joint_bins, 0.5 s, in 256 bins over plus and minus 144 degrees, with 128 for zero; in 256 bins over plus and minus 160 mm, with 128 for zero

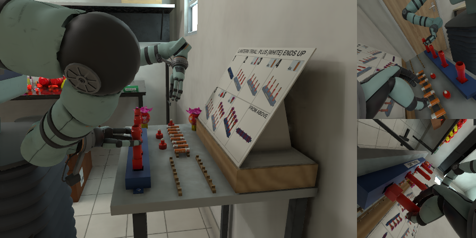R joints 85 37 -127 134 -8 -109 72, 389 -41 887, 99 2 -16, -2 100 -1, 15, tips 13 24 104, 18 52 105, 3 52 105. L joints 57 54 -29 71 143 -117 -16, 521 271 933, -24 -3 -97, -12 99 0, 39, tips 13 -14 104, 18 -66 105, 3 -66 105. Torso joints 229. Base. Camera 405 -629 1107, 14 95 -28, 99 -15 0

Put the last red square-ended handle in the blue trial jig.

127 128 128 127 127 128 128 0 127 128 128 128 128 128 129 128 128 128 128 128 128 128 128 128 126 128 128 128 128 128 128 128 128 128 128 128 128 128
